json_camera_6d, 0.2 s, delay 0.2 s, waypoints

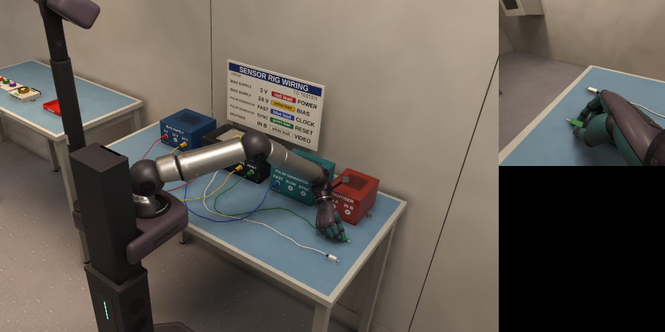R 329 255 1619, 53 82 22, -40 47 -78, 2, tips 15 33 124, 16 57 125, 6 43 72, -10 40 64, -21 39 57. Base. Camera 1077, 3 -85 -53
{"arm": {"position": [0.329, 0.255, 1.619], "rotation": [0.743, -0.328, -0.583, -0.404, 0.474, -0.782], "gripper": 0.002, "thumb": [0.015, 0.033, 0.124], "index": [0.016, 0.057, 0.125], "middle": [0.006, 0.043, 0.072], "ring": [-0.010, 0.040, 0.064], "little": [-0.021, 0.039, 0.057]}, "base": [0.000, 0.000, 0.000]}

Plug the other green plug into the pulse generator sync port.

{"arm": {"position": [0.319, 0.207, 1.598], "rotation": [0.779, -0.376, -0.502, -0.287, 0.499, -0.818], "gripper": 0.000, "thumb": [0.016, 0.042, 0.122], "index": [0.017, 0.049, 0.123], "middle": [0.006, 0.043, 0.067], "ring": [-0.010, 0.040, 0.059], "little": [-0.020, 0.039, 0.055]}, "base": [0.000, 0.000, 0.000]}
